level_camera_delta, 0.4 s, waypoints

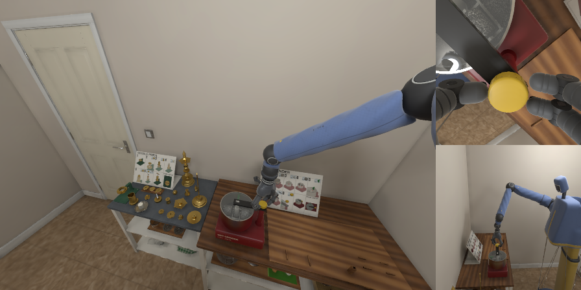R 251 703 543, 1 100 0, 86 -1 51, 43, tips 0 -34 158, 15 32 160, -15 32 160. Base. Camera 1767, 0 50 87, 100 0 0

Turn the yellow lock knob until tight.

R501500500500500500496t500501501i500495500m500495500 B500500500
